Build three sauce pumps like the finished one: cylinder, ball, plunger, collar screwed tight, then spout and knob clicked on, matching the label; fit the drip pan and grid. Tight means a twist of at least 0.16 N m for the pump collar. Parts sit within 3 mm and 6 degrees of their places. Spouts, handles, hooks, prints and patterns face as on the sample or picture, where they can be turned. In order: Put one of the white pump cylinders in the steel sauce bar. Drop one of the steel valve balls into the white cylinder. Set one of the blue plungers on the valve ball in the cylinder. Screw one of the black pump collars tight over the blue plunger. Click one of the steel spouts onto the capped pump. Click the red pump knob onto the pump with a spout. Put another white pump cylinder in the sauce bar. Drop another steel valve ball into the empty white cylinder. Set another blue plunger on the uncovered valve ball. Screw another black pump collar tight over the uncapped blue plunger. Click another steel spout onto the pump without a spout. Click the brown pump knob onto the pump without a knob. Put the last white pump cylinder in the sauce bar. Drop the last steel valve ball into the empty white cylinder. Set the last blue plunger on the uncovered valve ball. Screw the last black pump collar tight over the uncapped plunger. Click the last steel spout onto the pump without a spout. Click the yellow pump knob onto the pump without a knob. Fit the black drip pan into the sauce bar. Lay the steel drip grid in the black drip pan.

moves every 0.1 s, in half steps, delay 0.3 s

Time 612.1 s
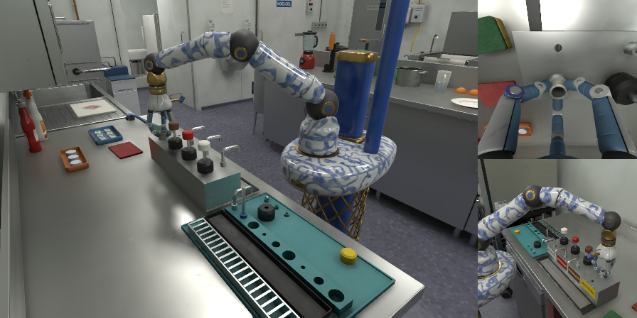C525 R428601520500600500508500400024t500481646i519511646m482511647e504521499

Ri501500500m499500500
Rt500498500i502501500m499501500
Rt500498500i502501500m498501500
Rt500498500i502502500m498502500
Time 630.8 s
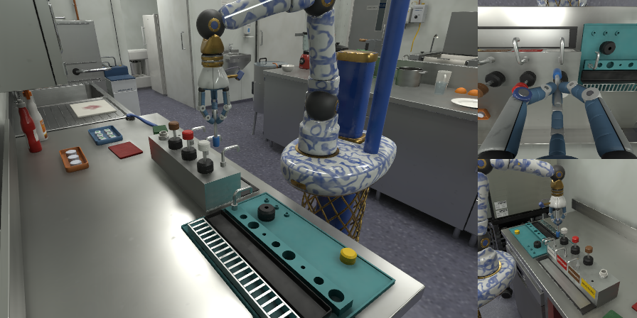C525 R479567466500600500507500400004t500490646i509506647m491505646e555489491

R435478582
R432480581
R430482580
R426486578499500502500
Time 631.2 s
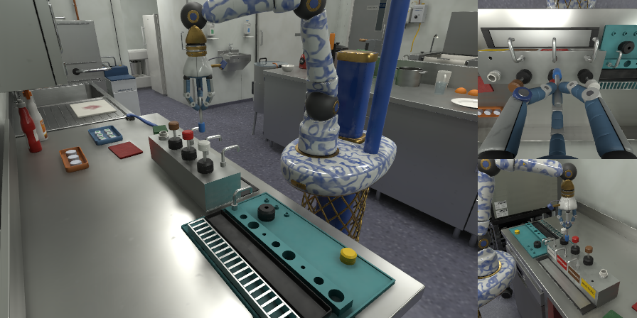C525 R466562484501600500507500400004t500490646i509506647m491505646e545493488

R425490576
R424496573
R423508571501502503500
R422522566
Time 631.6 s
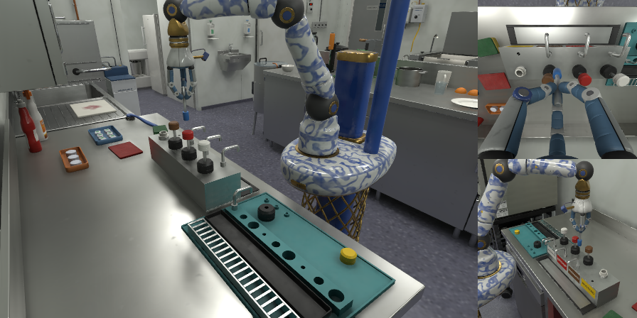C525 R450559501501600500508499400004t500490646i509506647m491505646e528501490

R433546555
R449564542
R470562521
R489548506e492510488
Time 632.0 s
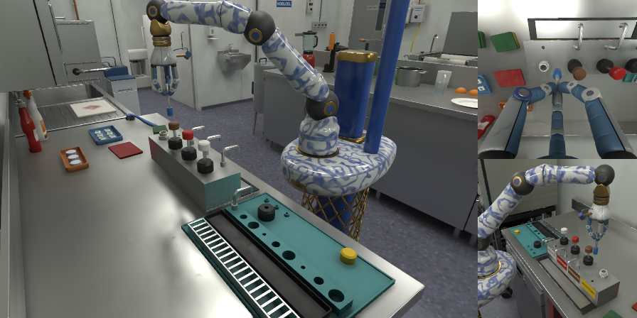C525 R434562516501600500507500400004t500490646i509506647m491505646e510514499

R498524499
hold
hold
hold
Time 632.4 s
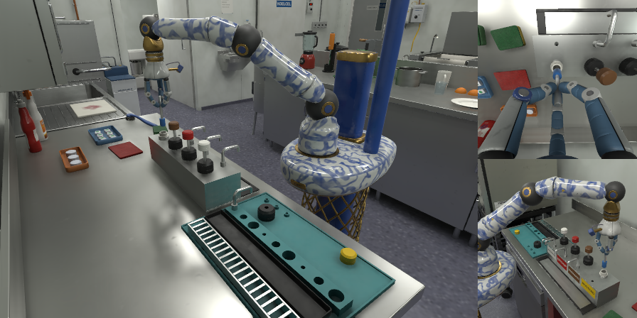C525 R428574520500600500507500400004t500490646i509506647m491505646e506518499

hold
hold
R498514499
R498530499
R498542499i486491492m514493492
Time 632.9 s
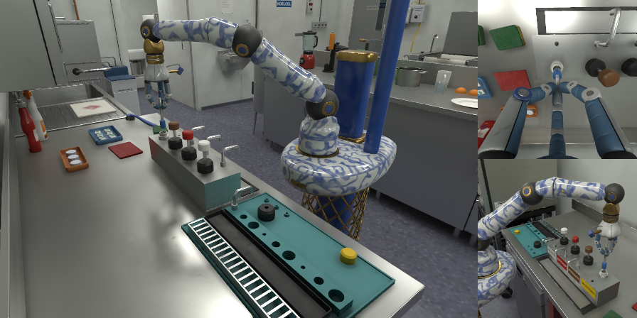C525 R428574520500600500507500400004t500490646i509506647m491505646e507518499

R500548500
R500556500
R498562499
R498554499
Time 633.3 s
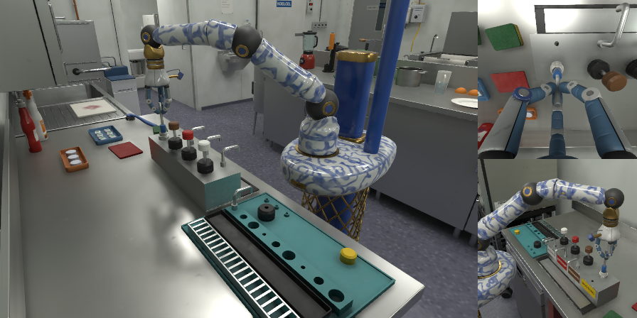C525 R428581520500600500507500400004t500490646i509505647m491505646e506519498

R500540500
R500522500
hold
Ri485493491m512491492
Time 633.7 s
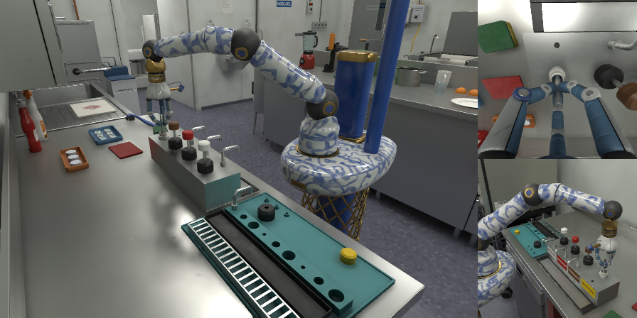C525 R428592520500600500507500400004t500490646i510505647m492506646e505521497

hold
Rt500508496i488495493m509493494
Rt500503499i496498498m503498498
Rt500499500i501500500m500501500
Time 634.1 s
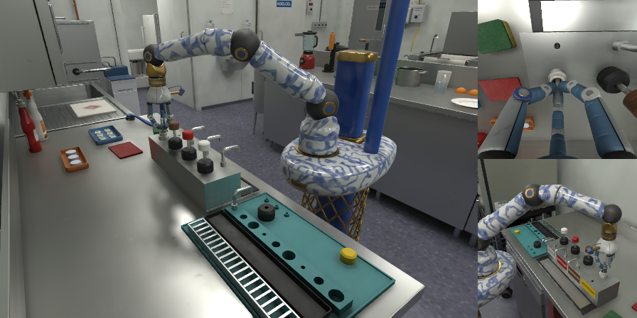C525 R428594520500600500507500400004t500490646i510505647m492506646e505521497

Rt500499500i501500500m499501500
Rt500498500i502501500m499501500
Rt500498500i502501500m498501500
Rt500494500i505503500m495503500
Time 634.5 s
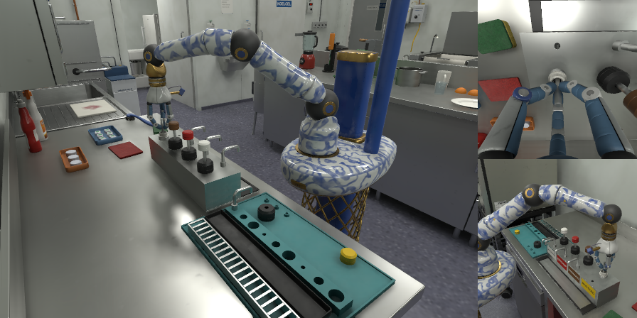C525 R428594520500600500507500400007t500489647i511505647m491507646e505521496

Rt500493500i505504500m494503500
Rt500495500i504503500m495502500
hold
hold
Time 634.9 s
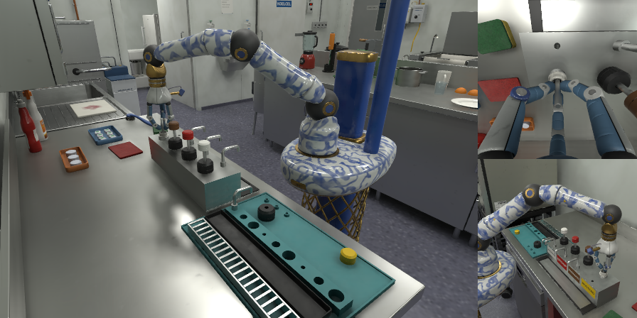C525 R428594520500600500507500400014t500485647i514507647m488509646e505521496

hold
R500478500
R500454500t500497500i502501500m497501500
R502436501500498500500t500492500i506504500m493503500
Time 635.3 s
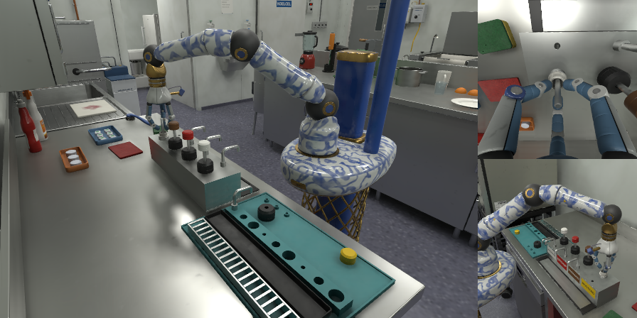C525 R428594520500600500507500400021t500482647i517509647m484510646e505521496

R503426497500496500500t500486500i511507500m488506500
R511414487500490500500t500483500i515509500m485508500
R522406477500484500500e524474494
R541416456500480500500e539460477
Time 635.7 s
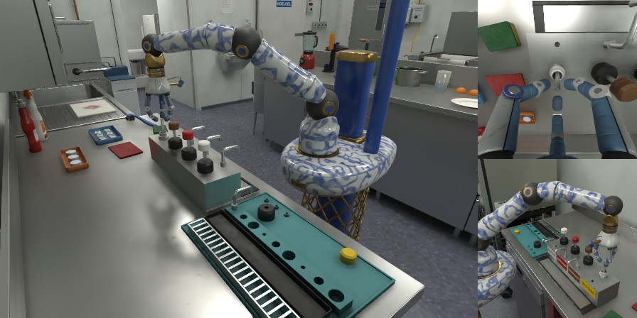C525 R428581520500600500509500400034t500474647i521512647m479512646e507518498

R557438438500476500500e559446465
R569462428501474498500e574440460
R574482422499472497500
R575498418499470497500
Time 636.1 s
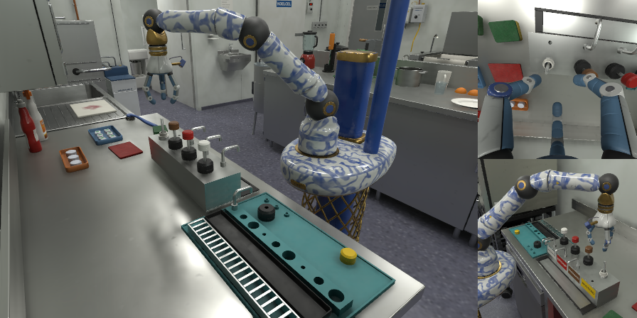C525 R436564511499600500523500403059t500462647i533519647m468519646e516509494

R575510420501470498500
R575518420501468498500
R574524422500466500500
R572528421500466500500
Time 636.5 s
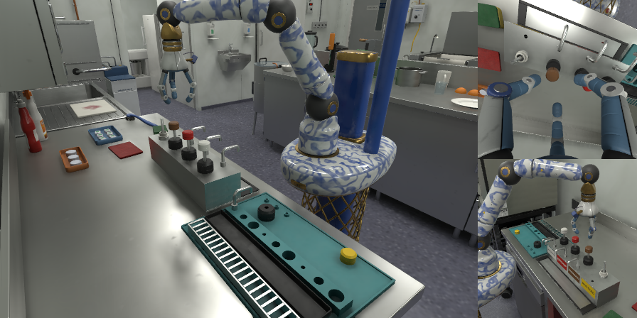C525 R452563494499600500543500410060t500462647i533519647m467519646e534497488

R571532423501466498500
R571536423499464497500
R571538425498464499500
R570538427500464500500
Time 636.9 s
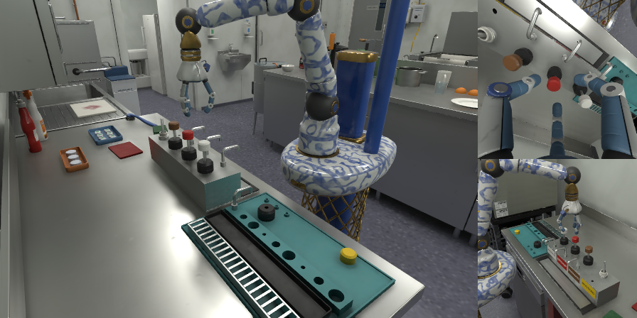C525 R468569478499600500565501424060t500462647i533519647m467519646e548491490

R570540427501466498500
R568542426499466497500
R568544426498466499500
R569544428500468500500
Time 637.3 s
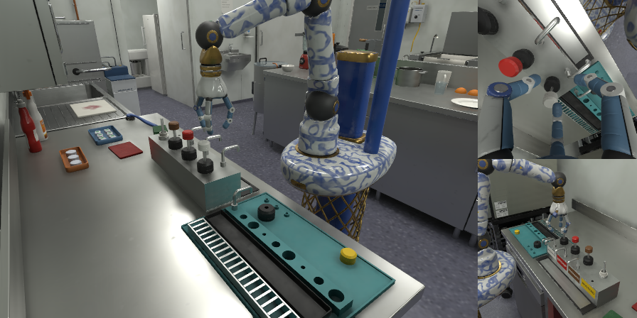C525 R484577461500600500583501444060t500462647i533519647m467519646e556489491

R569544428500470500500
R567546428498470499500
R565550429498472499500e507506466
R561558432498474499500
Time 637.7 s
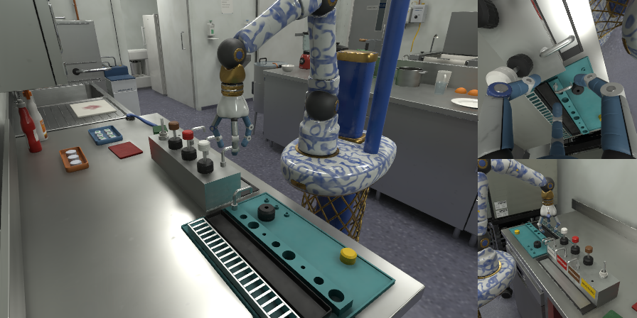C525 R499587446500600501594501465060t500462647i533519647m467519646e559489489

R557564437498476499500
R550576449498478499500
R540582460498482499500
R523570475500490500500
